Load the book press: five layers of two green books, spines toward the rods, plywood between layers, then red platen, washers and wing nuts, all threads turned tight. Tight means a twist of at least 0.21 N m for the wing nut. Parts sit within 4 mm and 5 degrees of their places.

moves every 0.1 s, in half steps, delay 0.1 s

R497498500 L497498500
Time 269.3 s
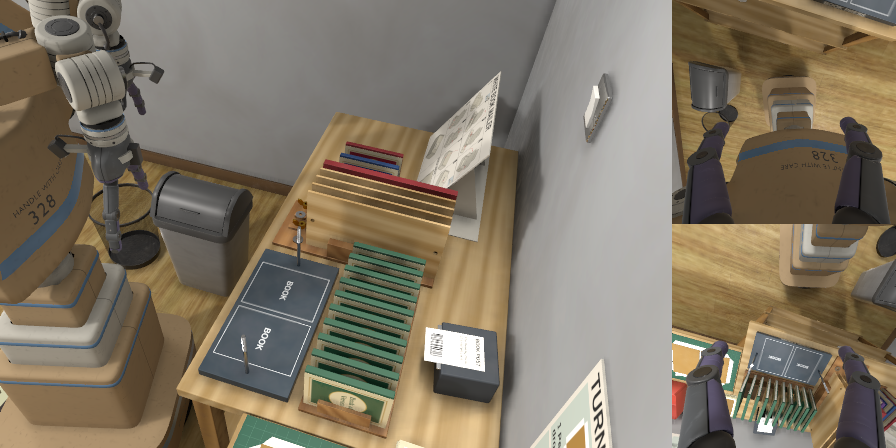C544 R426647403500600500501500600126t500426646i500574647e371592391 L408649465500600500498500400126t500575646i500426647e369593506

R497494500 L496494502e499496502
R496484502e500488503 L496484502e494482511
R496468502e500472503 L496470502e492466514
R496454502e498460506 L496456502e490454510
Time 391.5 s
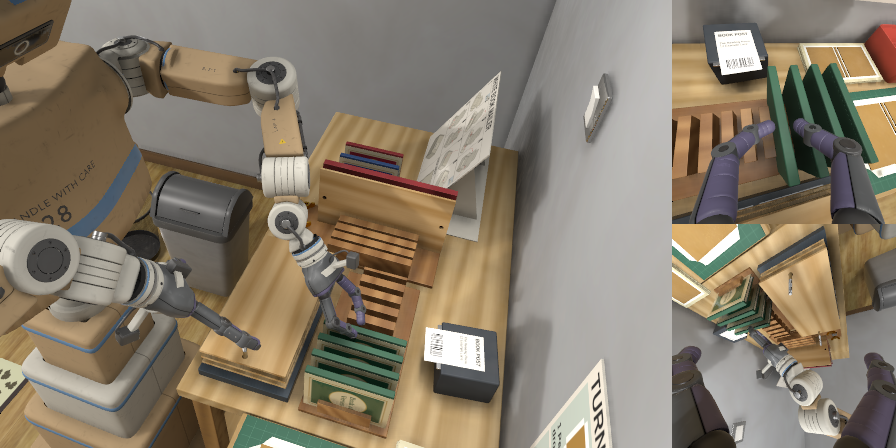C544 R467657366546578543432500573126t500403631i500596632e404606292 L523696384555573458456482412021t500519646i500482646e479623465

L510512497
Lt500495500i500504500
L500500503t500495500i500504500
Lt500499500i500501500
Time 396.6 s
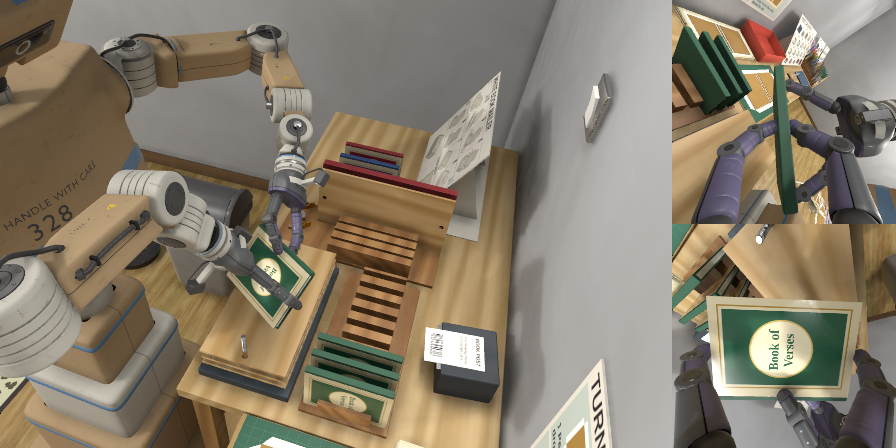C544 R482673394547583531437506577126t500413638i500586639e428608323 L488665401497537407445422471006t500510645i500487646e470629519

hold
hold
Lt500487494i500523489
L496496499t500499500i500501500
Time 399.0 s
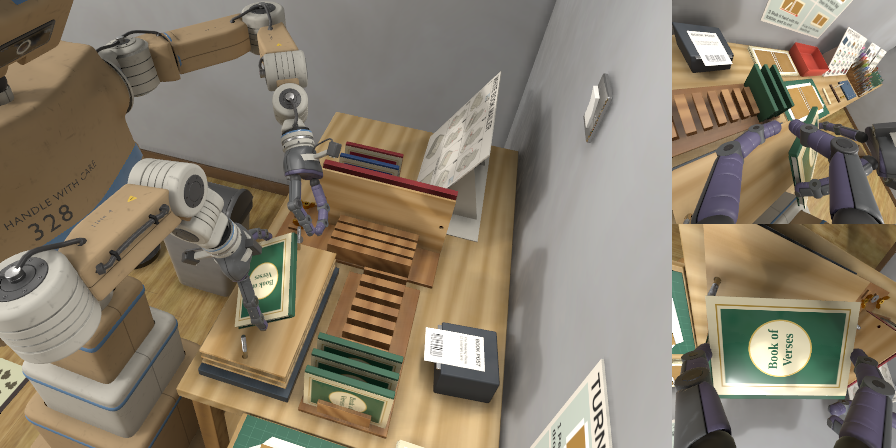C544 R481677394535590527505470595126t500414639i500583641e431611329 L504663410527560425443447437012t500515645i500487645e470617519

R493508499529582538500e504494518 L565574475542464469500
R494508498523582536500e505488527 L561568477534472473500i500499500
R493508499517586536500e504484531 L550560481525478481500
R493508502513588536500e505486539 L538548487514486488500
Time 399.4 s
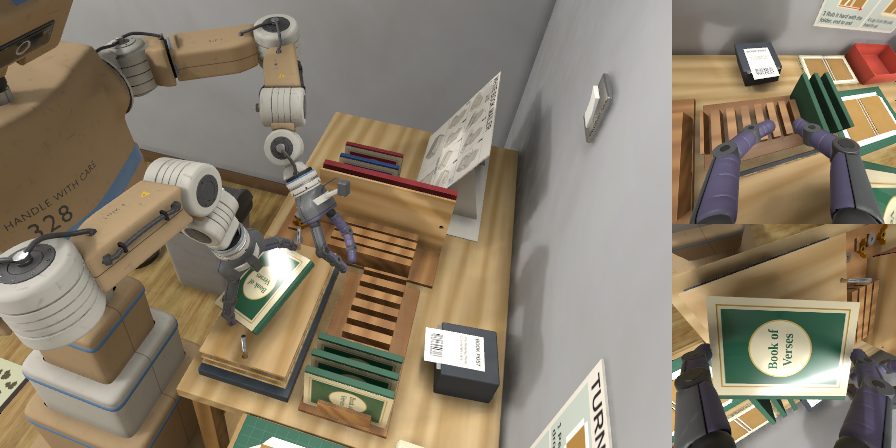C544 R480679394526593525565464567126t500414639i500583641e431609332 L519678407553569451452477415020t500518646i500482647e478615497

R493508502510586533500e505492539 L525530491508494493500
R493510499510586533500e506502538 L511514496
R494514498510584533500e504502534 L502504497
R493520499509580530500
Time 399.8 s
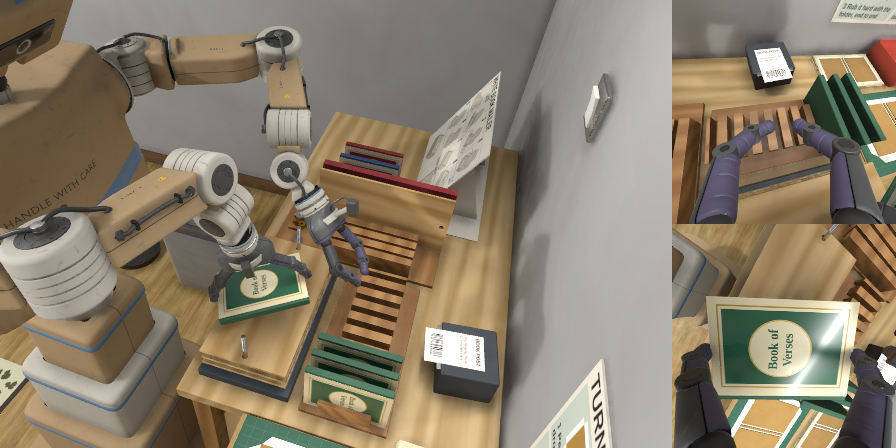C544 R479682394516597520598482512126t500414639i500583641e432607340 L524684405558569456455483413020t500518646i500482647e480618489

R493532499507564523500 L497498498
R494552498505542517500
R497568498504522508500
R496576499
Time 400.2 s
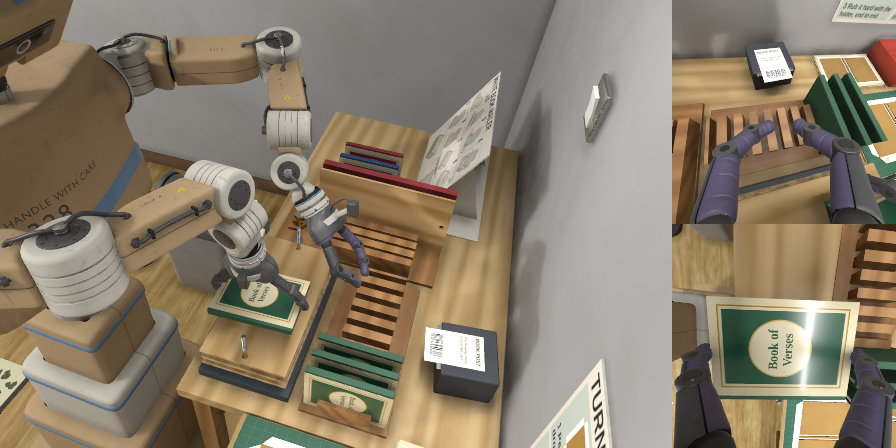C544 R479691394508598519596498472126t500414639i500583641e434613345 L524684405558569457455483413020t500518646i500482647e480618488

R496570499
R496550499
R496526499
R496510499
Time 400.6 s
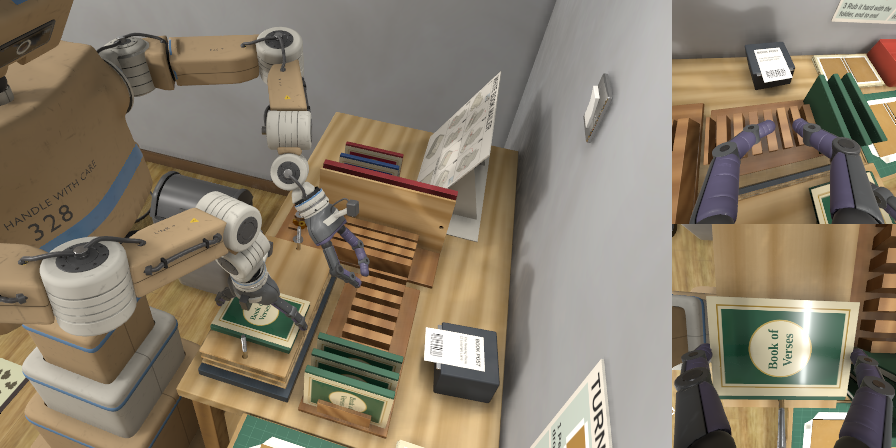C544 R478704394508598520595498470126t500414639i500583641e435622345 L524684405558569457455483413020t500518646i500482647e480618488

hold
hold
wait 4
R497494498
hold
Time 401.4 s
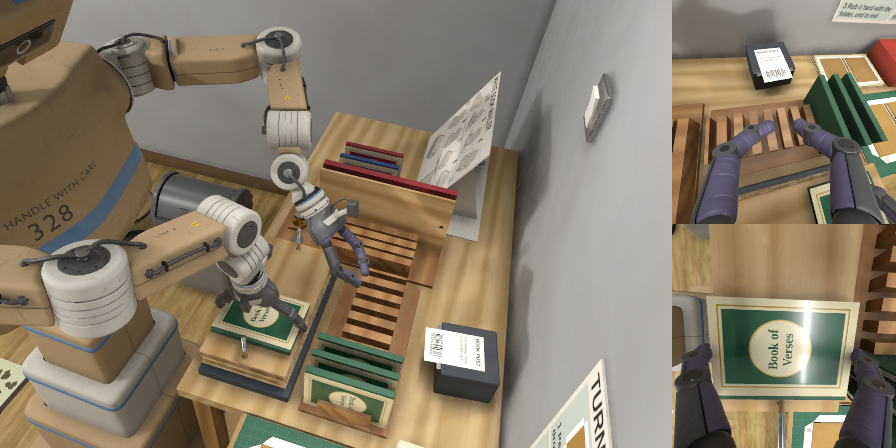C544 R478705394508598520596498470126t500414639i500583641e435623345 L524684405558569457455483413020t500518646i500482647e480618488

hold
R496496499
hold
Ri500478508
R496498499
R497502498
R497506498
R497508498
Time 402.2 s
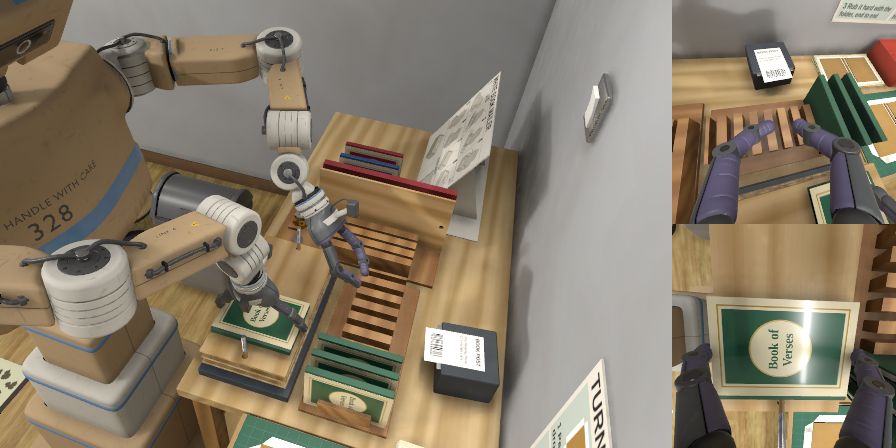C544 R478705394508598520596498470126t500414639i500584641e435624345 L524684405558569457455483413020t500518646i500482647e480618488

R497506498
R497504498498502499500t500512506i500484507
Rt500504502i500495502
R496498499500500500500t500499499i500501499
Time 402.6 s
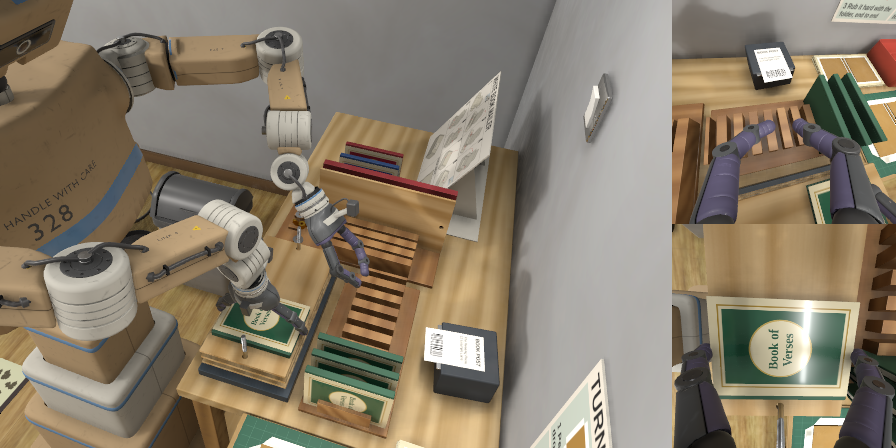C544 R479707394508598520595498470126t500414639i500584640e435625345 L524684405558569457455483413020t500518646i500482647e480618488

Rt500496497i500503498
Rt500494496i500504497
Rt500491493i500509494
Rt500495496i500507495
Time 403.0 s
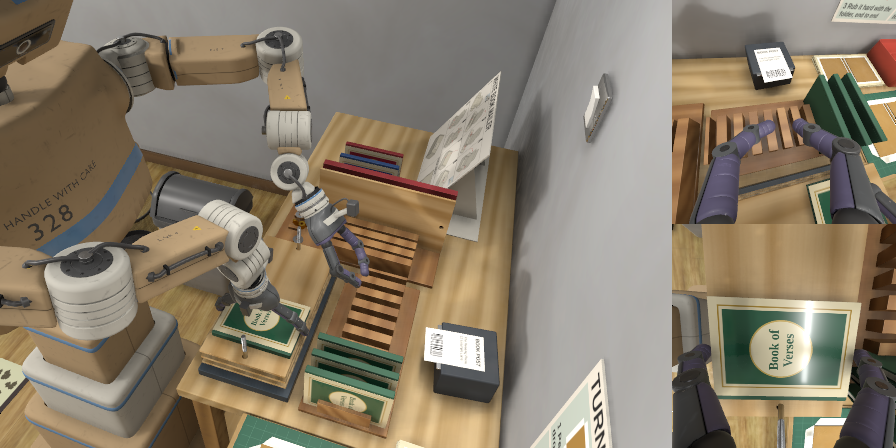C544 R479708394508598520595498470126t500411636i500587638e435625345 L524684405558569457455483413020t500518646i500482647e480618488

hold
hold
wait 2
R496494499
R497488498 L495496496
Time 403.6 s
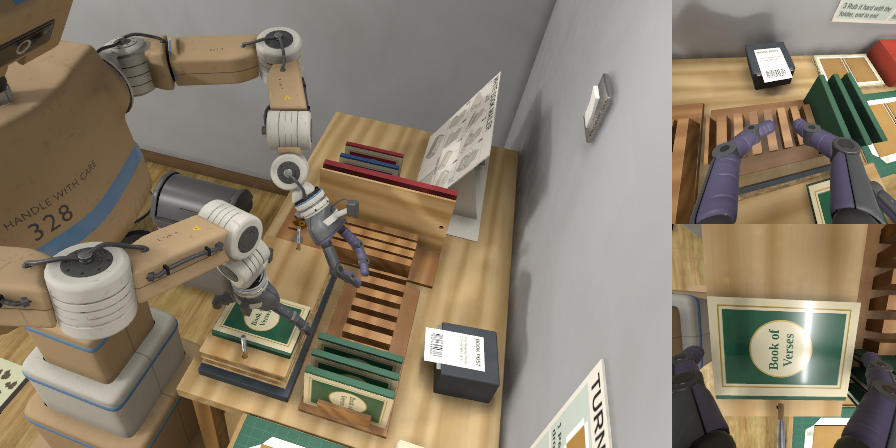C544 R479708394508598519595498470126t500406632i500594633e435625345 L524684405558569457455483413020t500518646i500482647e480618488

R497472495 L491498483
R493458492t500498498i500502499 L484498465
R489440481 L474500439
R486430466i500502499 L469500420498498499500
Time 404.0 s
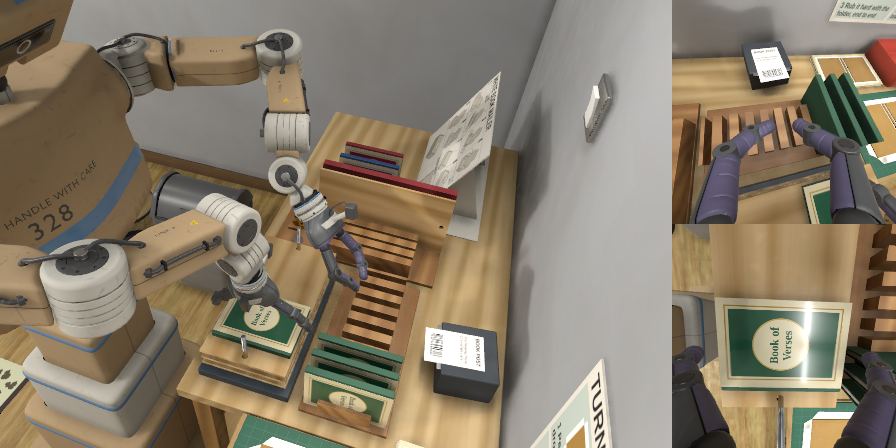C544 R478703394508598519595498470126t500405632i500594633e434622344 L523685402558569456455483413020t500518646i500482647e480618485

R483422451 L465506412
R477418441e482440445 L470514415
R475418437506500499500e473440428 L479522433
R475422437514500498500e467466413 L486524453
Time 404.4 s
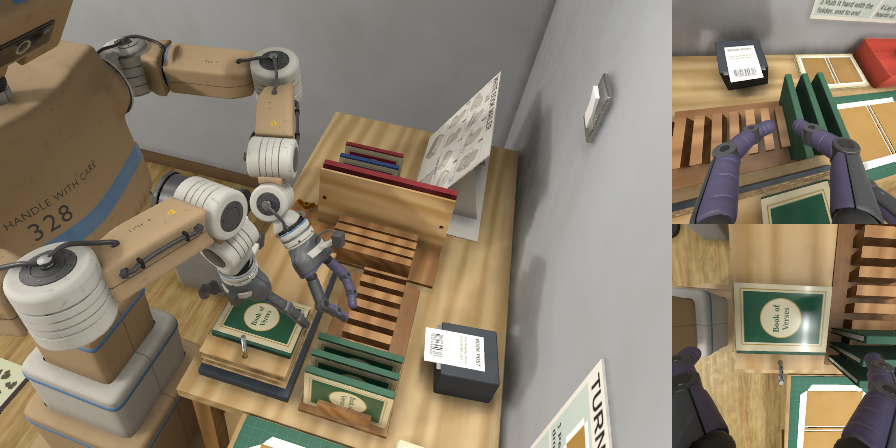C544 R476688384509598520595497470126t500404630i500596632e432613334 L517687385558569457455482412020t500518646i500482647e479620468

R478428437528500494500 L491520473
R479434440543498491500 L494514485
R479442443554498486500 L498504493
R479444445560498486500
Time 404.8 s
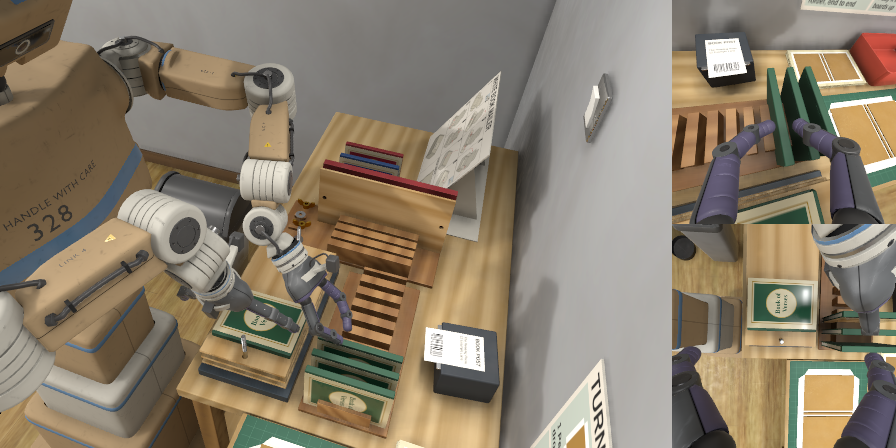C544 R472673373514592537595498470126t500404630i500596632e423610311 L515691378558569457455483412020t500518646i500482647e478624460

R481448450560498486500
R483452456555498485500 L498496503
R488464467543500488500
R490474480530500491500
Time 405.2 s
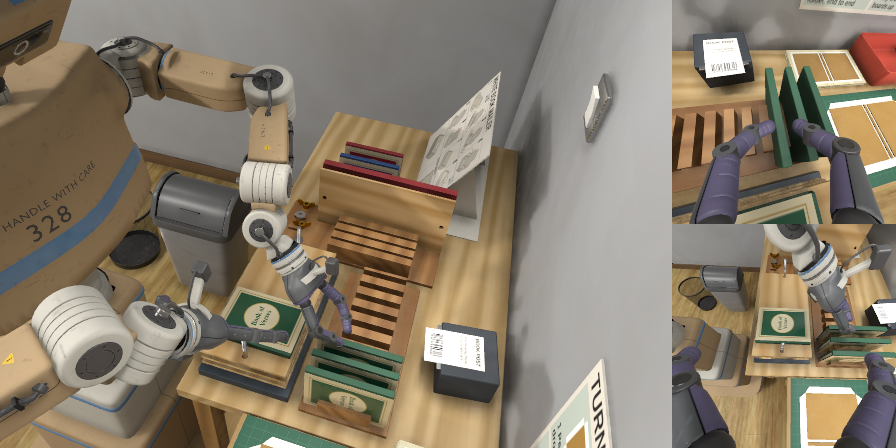C544 R468662363522569569595499470126t500404630i500596632e404621290 L515692377559568457455483412020t500518646i500482647e478624460

R496486492517500495500
R497494500
hold
hold
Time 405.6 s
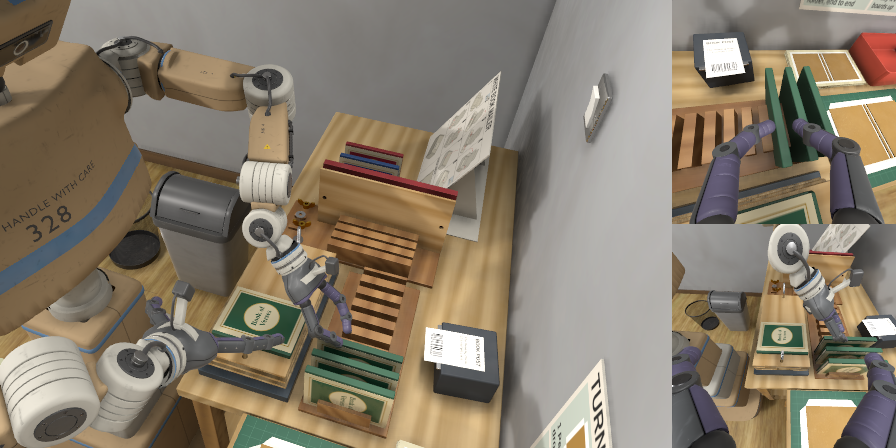C544 R468658360525558578595499470126t500404630i500596632e398626286 L515692377559568457455483412020t500518646i500482647e478624460

hold
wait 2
R499500507 L499496507
hold
R499498507
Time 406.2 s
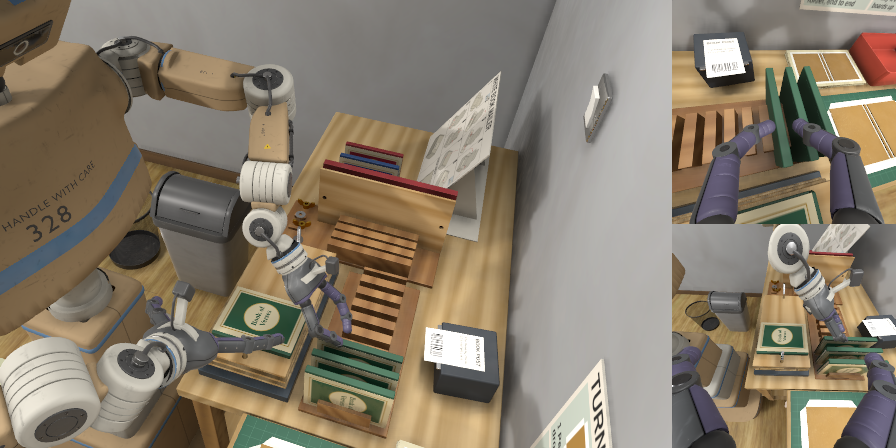C544 R468659360525558578595500470126t500404630i500596632e398626286 L515691378559568457455483412020t500518646i500482647e478624461

hold
hold
hold
L503502502
L507508501
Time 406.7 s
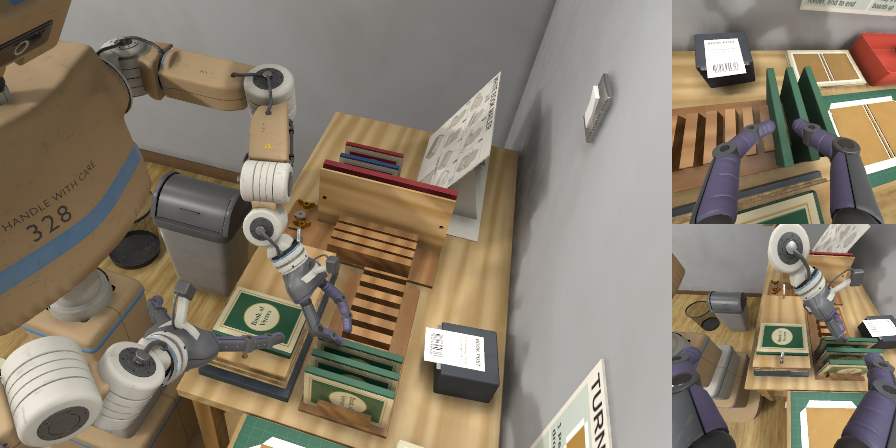C544 R468659360525558578595500470126t500404630i500596632e399626286 L516691378559568457455483412020t500518646i500482647e478624461

L515516497
L522522495
L525526494
L523524493t500495500i500505500
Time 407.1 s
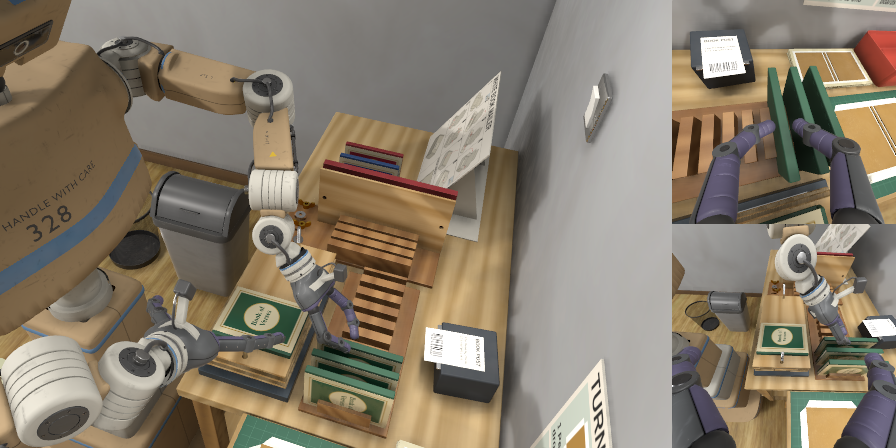C544 R468659360525558578595500470126t500404630i500596632e399626286 L520696376559569457455483412020t500518646i500482647e477626460

L517518495
L511510499t500494500i500505500
L504504501t500494500i500505500
Lt500494498i500508497
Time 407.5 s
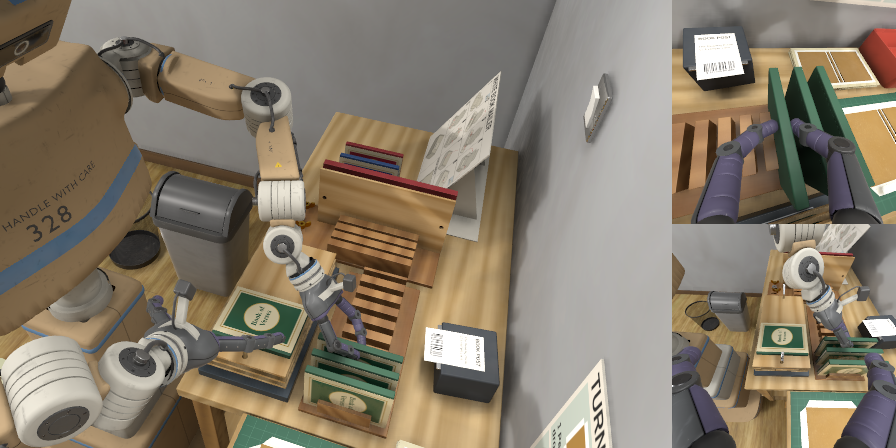C544 R468659360525558578595500470126t500404630i500596632e399626286 L523700375558569457455483412011t500514647i500486647e477629458

Lt500483492i500524488
Lt500474484i500538476
Lt500471482i500540472
Lt500471482i500541472
L498496503500500500500
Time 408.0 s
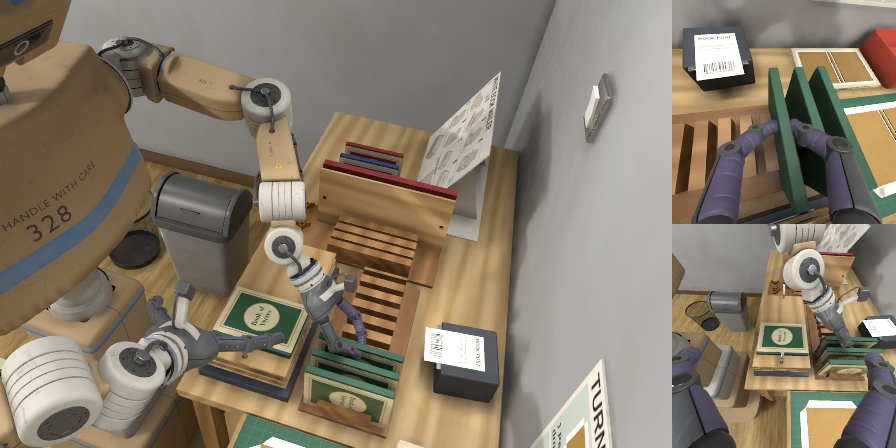C544 R468659360525558578595500470126t500404630i500596632e399626286 L524700375559568457455483412007t500511646i500488646e477629457

L498484503i500540473
L498470503
L496444505497500500500
L493422509494500501500
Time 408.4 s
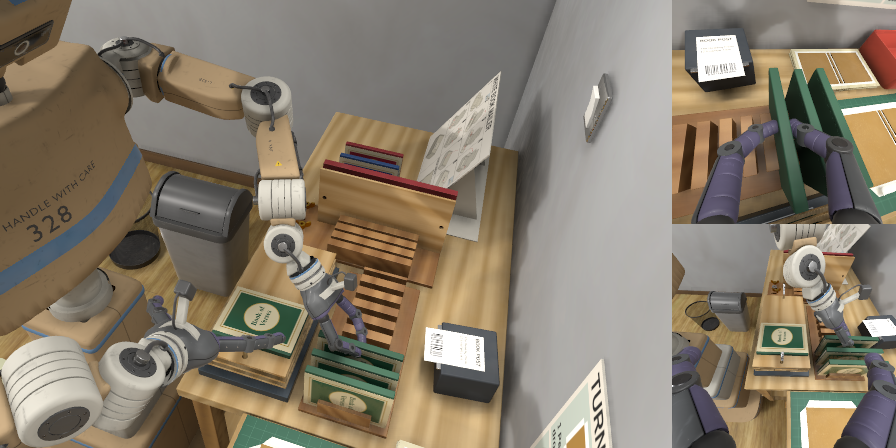C544 R468659360525558578595500470126t500404630i500596632e399626286 L523698375559569457456483412007t500511646i500488646e477628458

L488406519490500503500
L483400525483500505500
L479406537475500509500
L471416546470500509500
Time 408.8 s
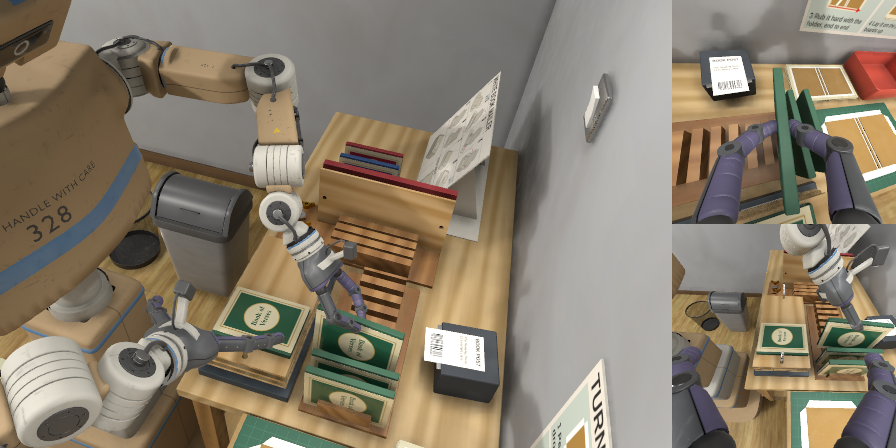C544 R468659360525557578595500470126t500404630i500596632e398626286 L521681378558566452456476413006t500510645i500487646e479619465

L464436558460500512500
L457464568452500516500
L448492579445502518500t500474484i500542472
R499498507 L443508585440502519500
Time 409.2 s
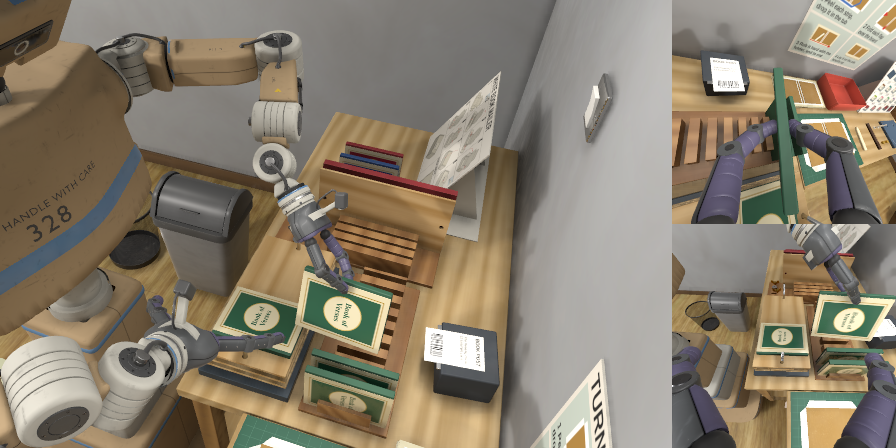C544 R468659360525558578595500470126t500404630i500596632e398626286 L514668388553556436459451423006t500510645i500487646e480619489

R504500521 L441514588437500519500
R509502540 L441514588436500520500
R516506564500498500500e543504529 L442514587437500519500
R522510581e556504539 L445516586435500518500
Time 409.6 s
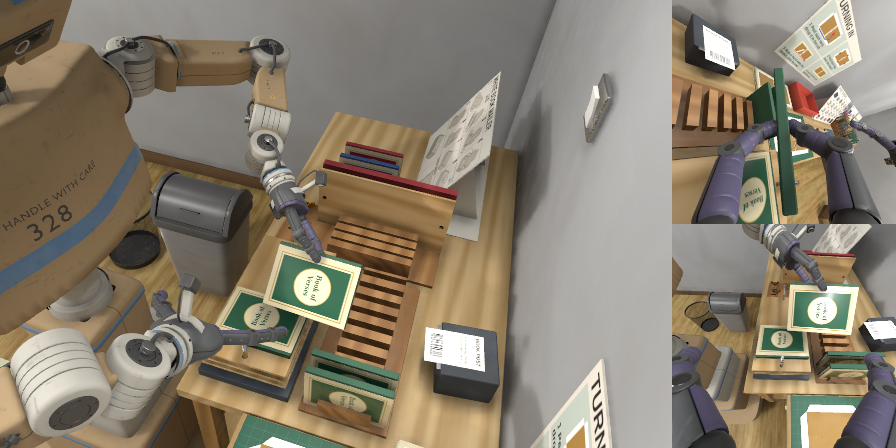C544 R469659364525558578595500470126t500404630i500596632e401626287 L502670405546532417468419451006t500510645i500487646e468638519

R527510595e563508549 L447516583436498516500
R528512601e567510558 L448514579440498514500
R528510601e563508562 L456512565453500511500
R524510590e553506559 L468506544467500507500
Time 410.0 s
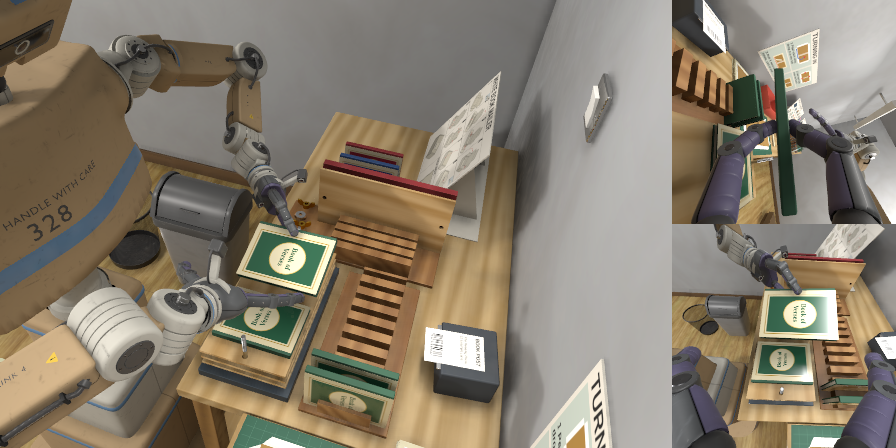C544 R475662383523558578596500471126t500404630i500596632e413628297 L491673421545501411480403489006t500510645i500487646e453648533

R518506568 L481502521480500502500
R511504544503500500500
R504500518 L496498499497500500500
hold
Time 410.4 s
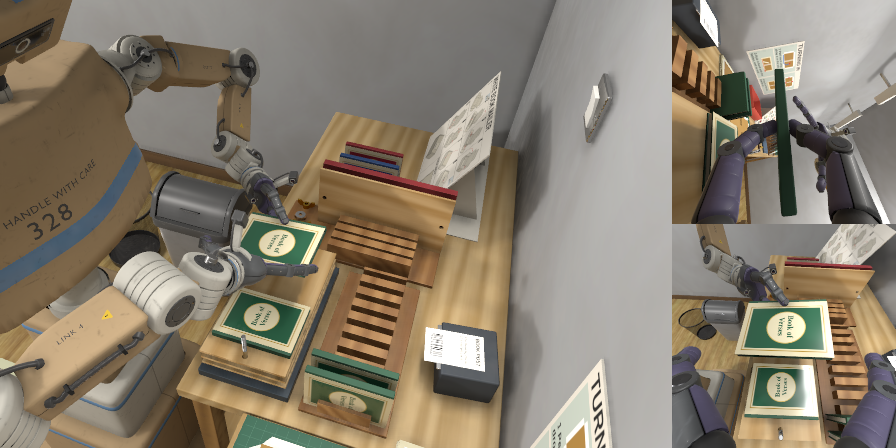C544 R479664398523558578596501471126t500404630i500596632e421629307 L487674427545489411483402504006t500510645i500487646e449651535

hold
hold
R497498500
hold
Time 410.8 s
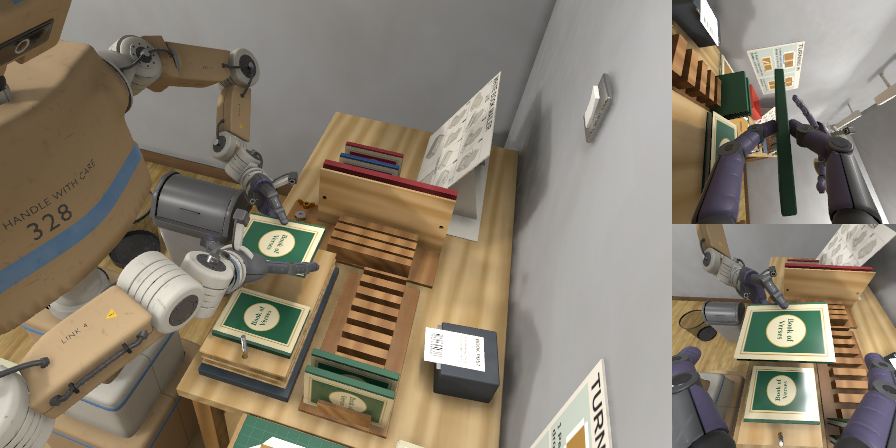C544 R479664399523557579596501471126t500404630i500596632e421629307 L487674427545489411484401504006t500510645i500487646e449651535

hold
Lt500474485i500542471
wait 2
R495496496 L497496498
R495496493 L497496495
hold
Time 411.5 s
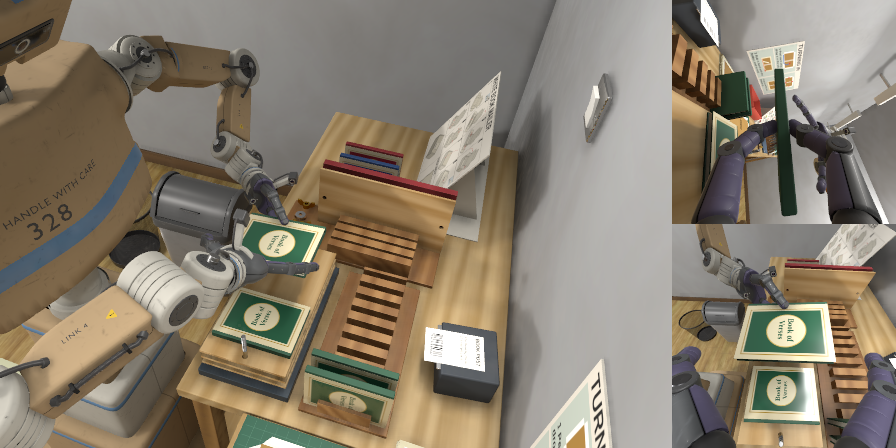C544 R479664399523557579596501471126t500404630i500596632e421629307 L487674427545489411484401504006t500510645i500487646e449651535

hold
hold
R500506513495502496500i500499501
R505516529491504493500t500503502i500494504
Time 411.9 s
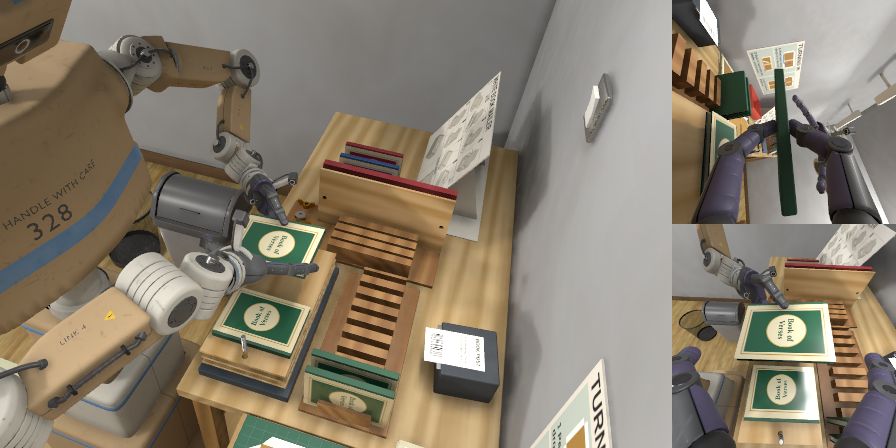C544 R479664398524557579596500471126t500404630i500596632e421629307 L487674427545489411484401505006t500510645i500487646e449652534

R510528549489506489500t500499499i500499500
R511538560486506486500t500503502i500494504
R513538558489506489500t500499500i500502498
R511534547492504491500t500504504i500495504
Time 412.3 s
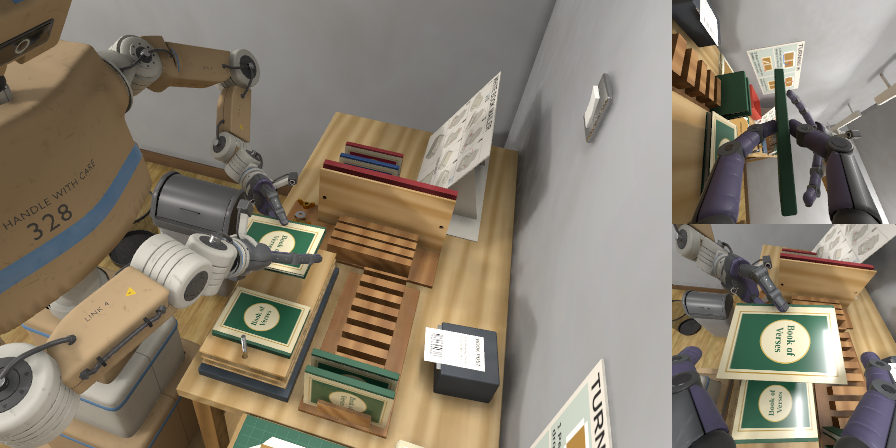C544 R482671409531562572594490468126t500405631i500592635e425631314 L487674427545489411484401504006t500510645i500487646e449652534

R508522529t500510508i500490507
R503512515t500512509
R501504506t500504503i500496502
Rt500505503i500490504
